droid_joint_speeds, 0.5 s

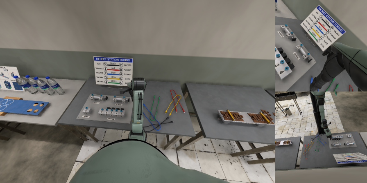R joints 17 23 126 11 -113 -9, 587 -96 221, 0 0 -100, 100 0 0, 83, tips 19 -13 147, 19 125 148, 7 53 90, -13 48 80. Torso joints 670. Base. Head -15 48. Camera 106 -20 799, 65 -17 -74, -25 -97 0

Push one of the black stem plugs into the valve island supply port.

[0.11, -0.11, 0.11, 0.08, 0.04, -0.11, 0.38, 0.000, 0.013, 0.002, 0.000, -0.027, 0.004, 0.000, 0.000, 0.000, 0.000, 0.000, 0.000, 0.000, 0.000, 0.000, 0.000, 0.00, 0.00]
